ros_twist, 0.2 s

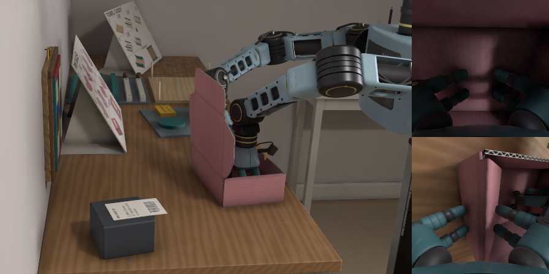R 497 -87 34, -9 46 -88, -16 87 47, 41, tips 19 -28 112, 19 29 113, -19 29 113, -19 -28 112. L 471 55 -4, 0 0 -100, -18 98 0, 35, tips 19 25 110, 19 -25 110, -19 -25 110, -19 25 110. Base. Camera 814 1454 661, -16 -93 -34, -99 15 6

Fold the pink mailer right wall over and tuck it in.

right_twist: {linear: {x: 0.003, y: -0.009, z: -0.014}, angular: {x: -0.08, y: -0.03, z: 0.00}}
right_gripper: {position: 0.039}
right_thumb: {thumb_x: 0.000, thumb_y: 0.006, thumb_z: -0.003}
right_index: {index_x: 0.000, index_y: 0.000, index_z: 0.000}
right_middle: {middle_x: 0.000, middle_y: 0.000, middle_z: 0.000}
right_ring: {ring_x: 0.000, ring_y: 0.005, ring_z: -0.002}
left_twist: {linear: {x: 0.000, y: 0.000, z: 0.000}, angular: {x: 0.00, y: 0.00, z: 0.00}}
left_gripper: {position: 0.040}
left_thumb: {thumb_x: 0.000, thumb_y: 0.000, thumb_z: 0.000}
left_index: {index_x: 0.000, index_y: 0.000, index_z: 0.000}
left_middle: {middle_x: 0.000, middle_y: 0.000, middle_z: 0.000}
left_ring: {ring_x: 0.000, ring_y: 0.000, ring_z: 0.000}
cmd_vel: {linear: {x: 0.000, y: 0.000}, angular: {z: 0.00}}
